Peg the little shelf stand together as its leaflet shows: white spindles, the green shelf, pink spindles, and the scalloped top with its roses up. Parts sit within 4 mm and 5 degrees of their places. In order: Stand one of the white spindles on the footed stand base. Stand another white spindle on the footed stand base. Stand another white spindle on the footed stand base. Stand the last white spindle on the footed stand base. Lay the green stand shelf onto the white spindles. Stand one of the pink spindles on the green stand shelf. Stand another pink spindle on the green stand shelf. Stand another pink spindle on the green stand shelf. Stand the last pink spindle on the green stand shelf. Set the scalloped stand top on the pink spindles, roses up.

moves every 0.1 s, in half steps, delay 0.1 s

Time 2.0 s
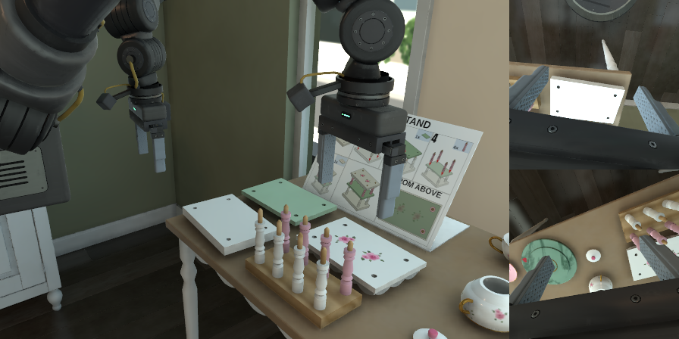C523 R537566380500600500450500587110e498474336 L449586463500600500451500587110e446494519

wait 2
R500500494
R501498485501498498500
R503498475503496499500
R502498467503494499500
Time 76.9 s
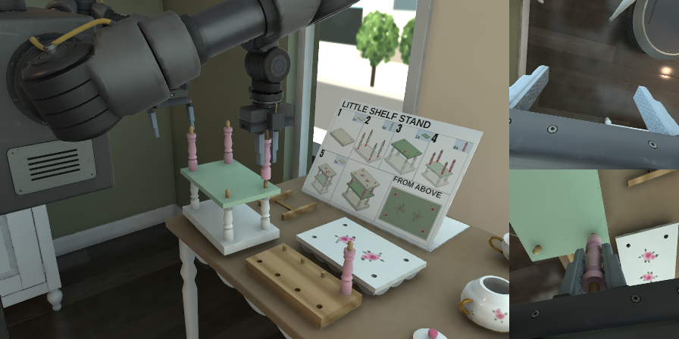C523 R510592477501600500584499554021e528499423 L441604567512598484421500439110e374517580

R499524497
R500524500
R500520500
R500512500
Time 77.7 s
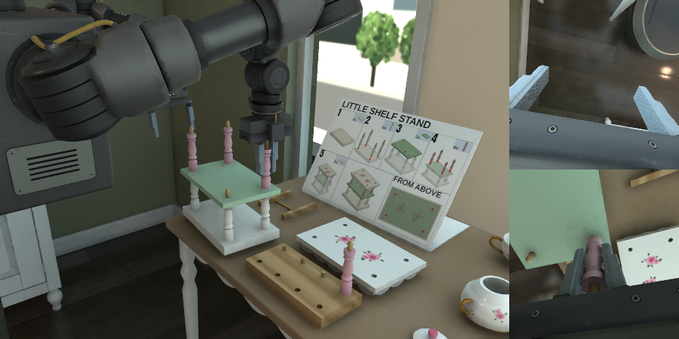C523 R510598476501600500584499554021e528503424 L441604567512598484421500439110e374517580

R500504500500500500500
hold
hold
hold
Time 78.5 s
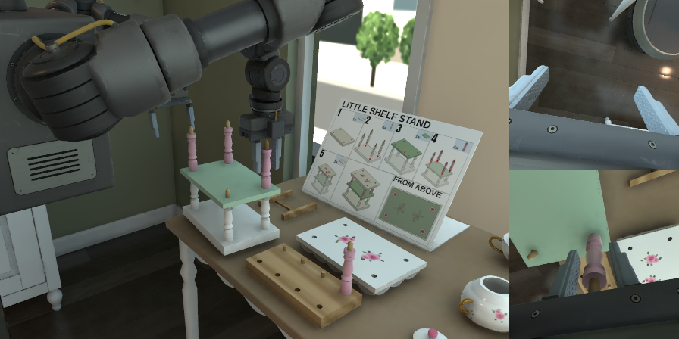C523 R510596476501600500584500554038e528502423 L441604567512598484421500439110e374517580

R508424493500500500503
R527446483
R550482471499496502500e510484460
R574512461499494502500
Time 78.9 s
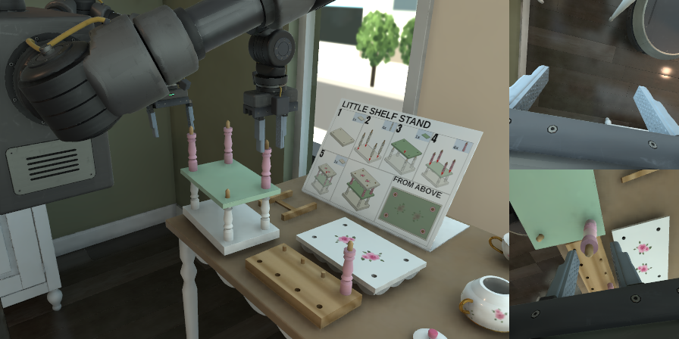C523 R513583474501600500584499554041e527494419 L441604567512598484421500439110e374517580

R585530453500492500500
R590540449500490500500
R584542450500488500500
R585544453500488500500
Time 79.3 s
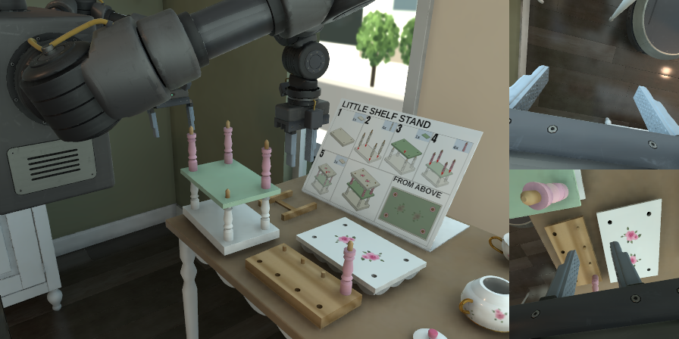C523 R530589465500600500580500559041e532497408 L441604567512598484421500439110e374517580

R585544453501488498500
R586544451500488500500
R587540449500490500500
R588534452501492498500
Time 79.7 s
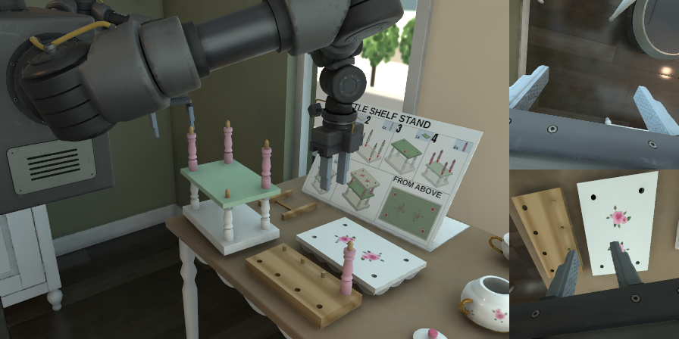C523 R547598455499600500575501566041e537503400 L441604567512598484421500439110e374517580

R573524458499494497500e512528474
R557514467
R533506482
hold
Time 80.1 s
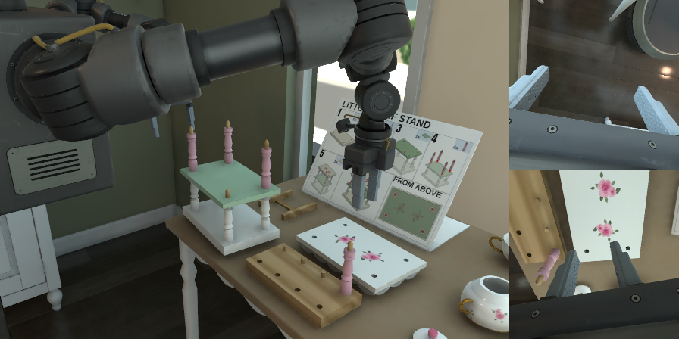C523 R561602447500600500573500569041e539509395 L441604567512598484421500439110e374517580

hold
hold
hold
B499500499
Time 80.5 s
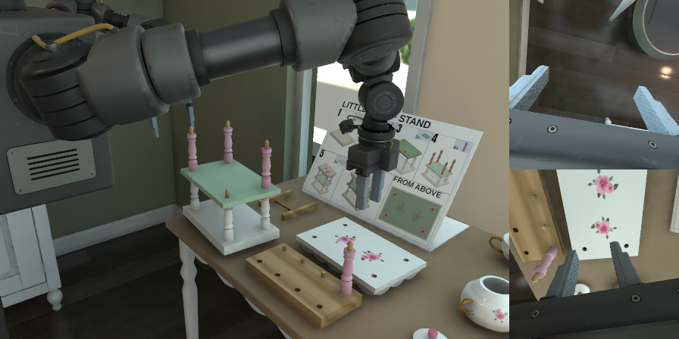C523 R561602447500600500573500569041e539509395 L441604567512598484421500439110e374517580

B490500492
B476500481
R498498492 B462501475
R494494486 B458500477
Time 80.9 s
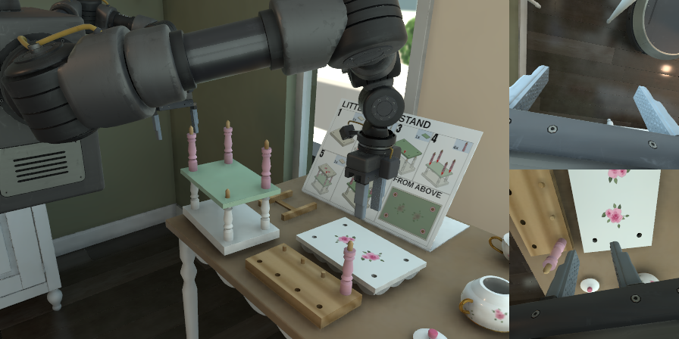C523 R558603436500600499576501565041e534509386 L444605562511598483418499443110e377517578

B463500481
R496496505 B479499491
hold
hold
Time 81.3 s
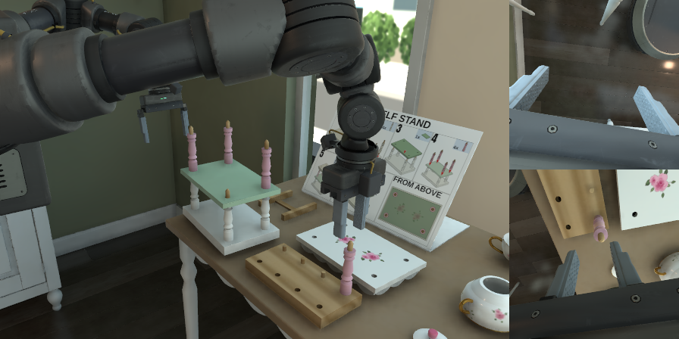C523 R546601418501600501579499561041e520509369 L438603550511598484415501447110e375517571

R508506506499500502500
hold
hold
hold
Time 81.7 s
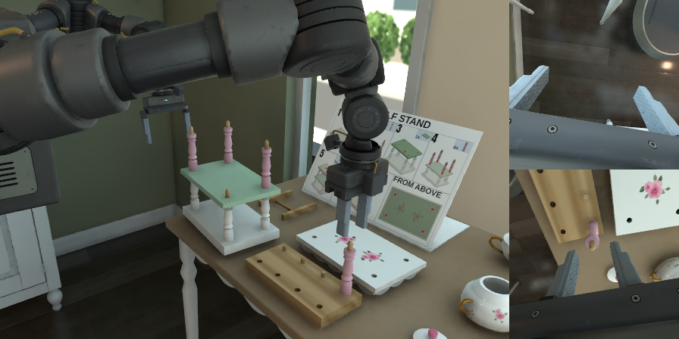C523 R548602420500600500579500561041e520509371 L439604551511598483416500446110e374517571

hold
hold
hold
hold
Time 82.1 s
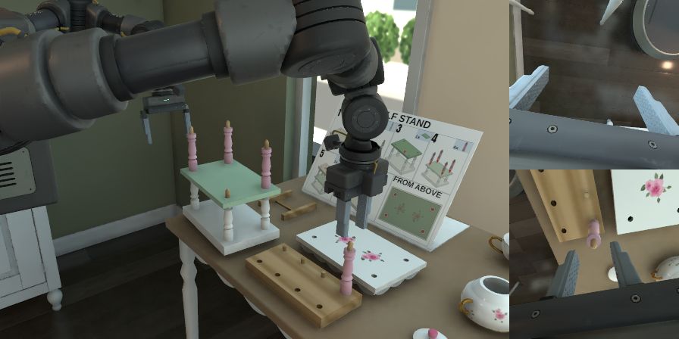C523 R548602420500600500579500561041e520509370 L440604551511598483415500447110e374517571

R499510497 B500500500
R501528498
R501556498
R501576498
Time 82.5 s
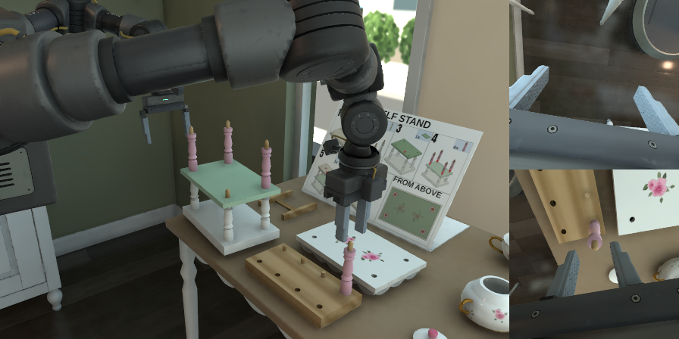C523 R548606420500600500579500561041e521510370 L440604551511598483415500447110e374517571

R499586497
R499584497
R500564500
R502542501501500498460
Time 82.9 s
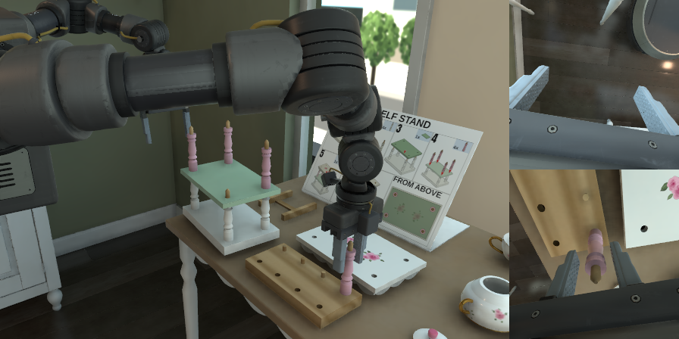C523 R548622419500600500579500561041e522521372 L440604551511598483415500447110e374517571

R500522500
R498512499
hold
hold
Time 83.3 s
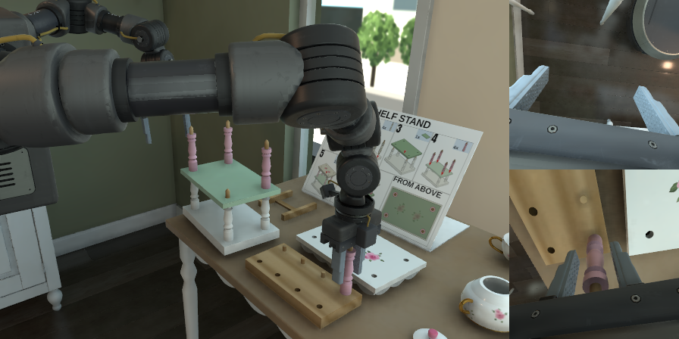C523 R548627419500600500579500561041e523525373 L440604551511598483415500447110e374517571

hold
hold
hold
hold
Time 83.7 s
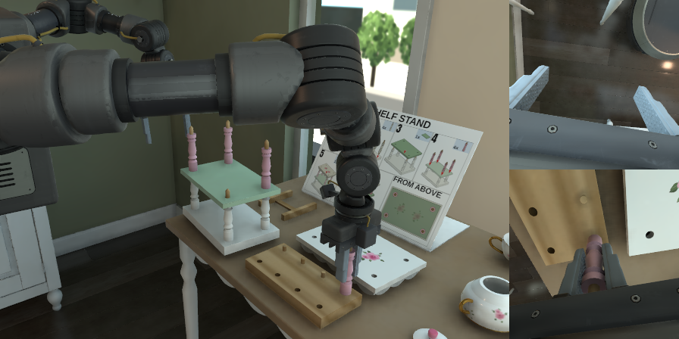C523 R548627419500600500579500561021e523525373 L440604551511598483415500447110e374517571

hold
R500482500
R500464500
R495446502
R484438506
R459434520
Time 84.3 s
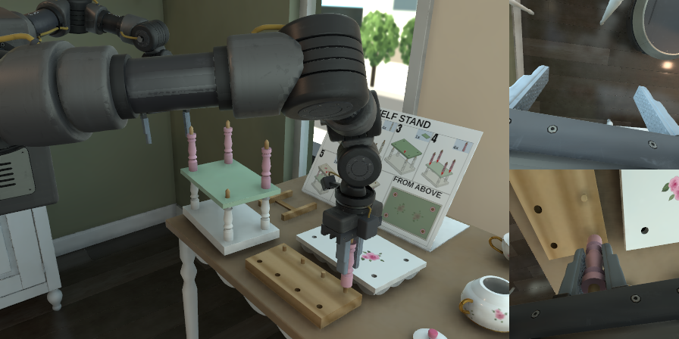C523 R548621420501600500579499561021e522521372 L440604551511598483415500447110e374517571

R431436534
R411440545
R403446548e490458524
R399450548
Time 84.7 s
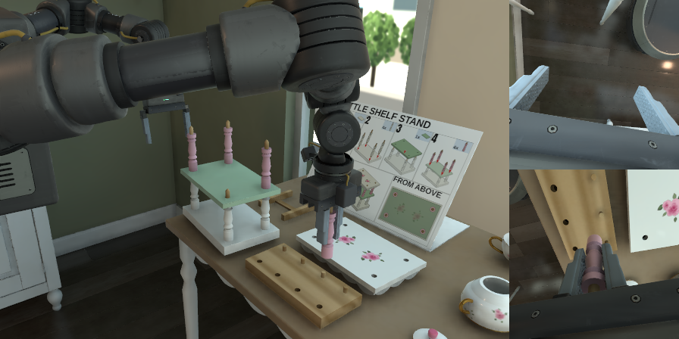C523 R536608425501600500579499561021e521513372 L440604551511598483415500447110e374517571

R399454548
R398456550
R398460550
R396462549
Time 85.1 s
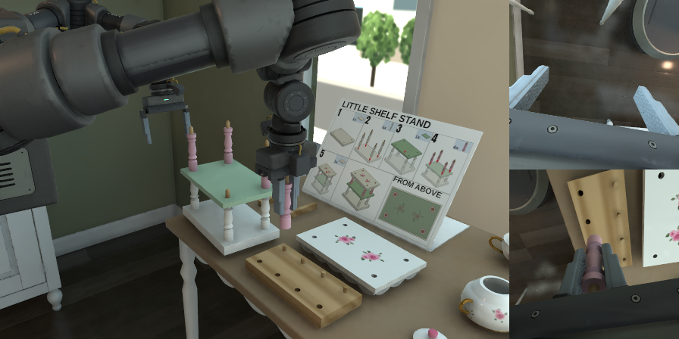C523 R516599435501600500579499561021e519505379 L440604551511598483415500447110e374517571

R396464549
R396466551e472470571
R393468552e465468577
R394472550e460470579
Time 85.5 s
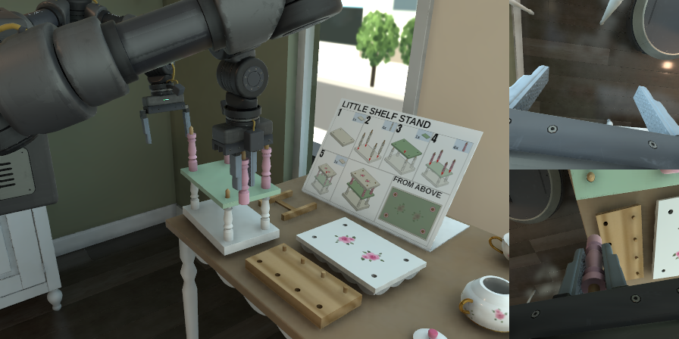C523 R496591446501600500579499561021e514500392 L440604551511598483415500447110e374517571

R396476551
R396480549
R401486549
R420490540
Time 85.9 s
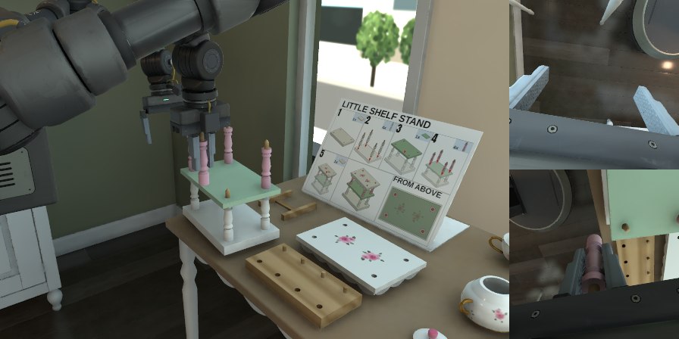C523 R477587455501600500579499561021e506495409 L440604551511598483415500447110e374517571

R443496528
R470498513
hold
hold
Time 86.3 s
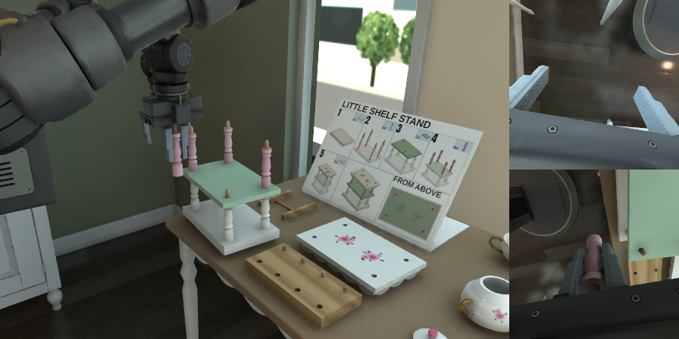C523 R462585462501600500579500561021e499494419 L440604551511598483415500447110e374517571

hold
hold
B504500496
B517500484
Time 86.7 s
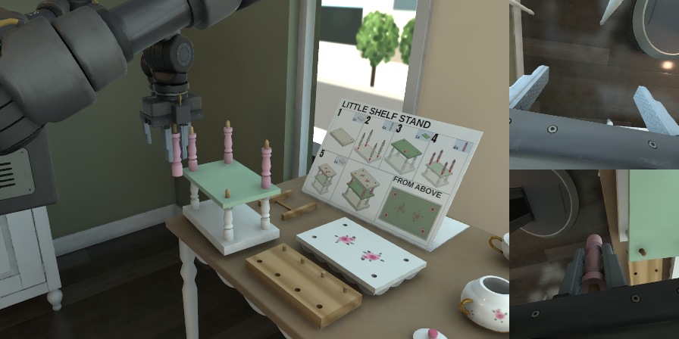C523 R462585463500600500579500561021e499494419 L440604551511598483415500447110e374517571

B533499468
R511504500 L513504501 B546498455
B550498451
B545498458
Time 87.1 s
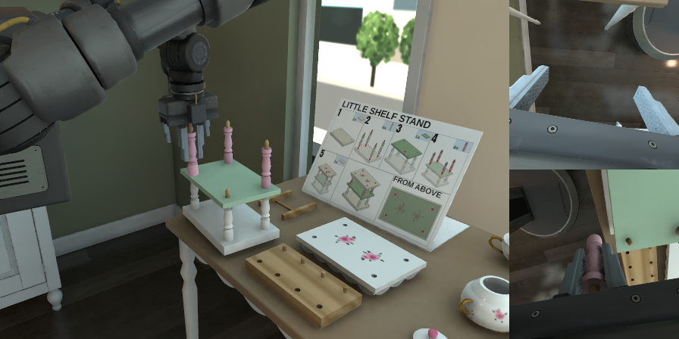C523 R474584461501600500584499555021e509494415 L459604551510598482412501453110e396517576

B532499469
hold
R484494498 L482494498
hold
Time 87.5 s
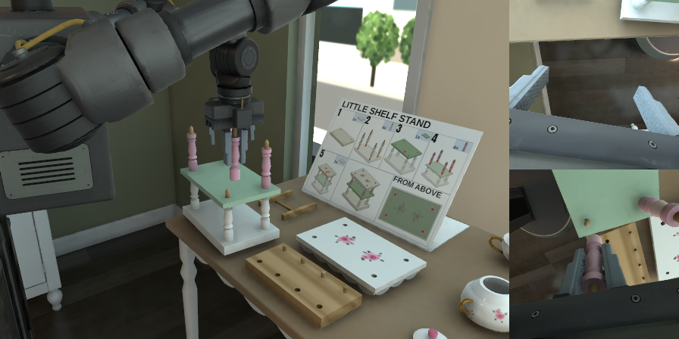C523 R493586460499600500588501547021e520494410 L486605550507598481408499462110e423517581

hold
hold
L514506501
hold
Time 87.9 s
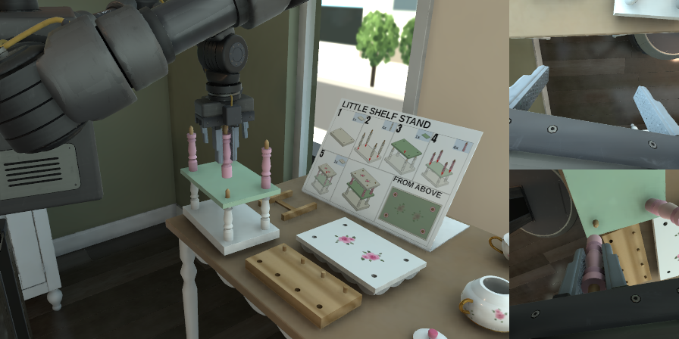C523 R489584459501600500588499547021e520494411 L481603550509598482408501461110e422517581

hold
hold
hold
L502500499
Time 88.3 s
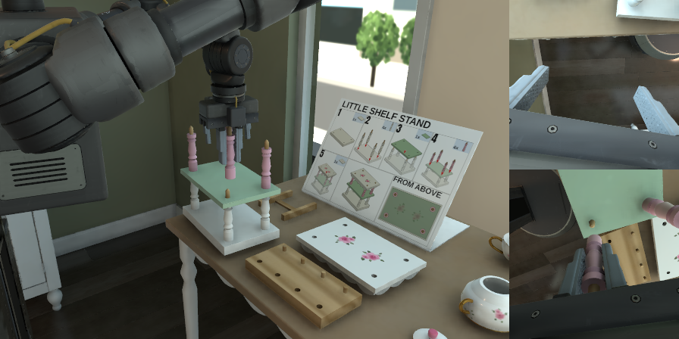C523 R490585460501600500588500547021e520494410 L483604550508598482408500461110e422517581

L500490492
L493474480
L485450461497496497500
L481432444495492497500
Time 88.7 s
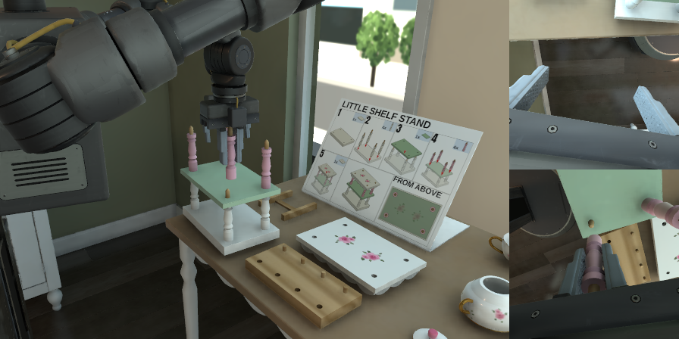C523 R491585460500600500588500547021e520494410 L483602549508598482408500461110e421516581

L477424435491488496500
L476422428489486495500
L475424424487486495500
L474426422487486495500
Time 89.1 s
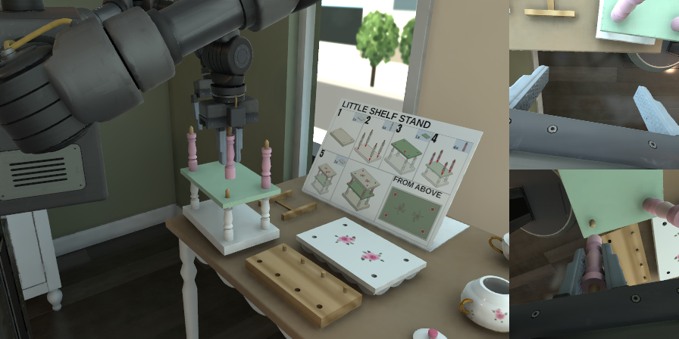C523 R490585459500600500588500547021e520494410 L479590539512597478410501456110e416511581

L472436419488488497500e487466495
L472446419490490498500
L477464433
L483482453
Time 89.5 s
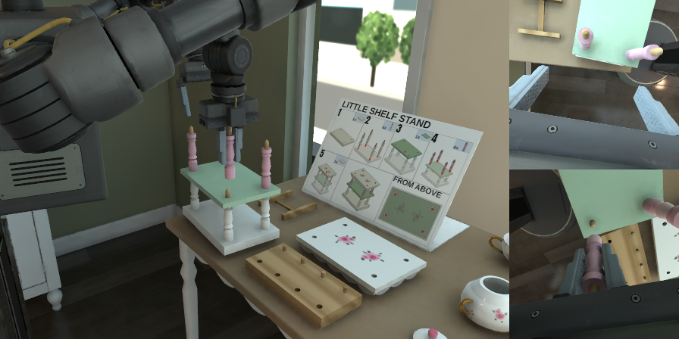C523 R490585460500600500588500547021e520494410 L473575521518594472415500447110e413505580

L491494477
L498498491498500500500
hold
hold
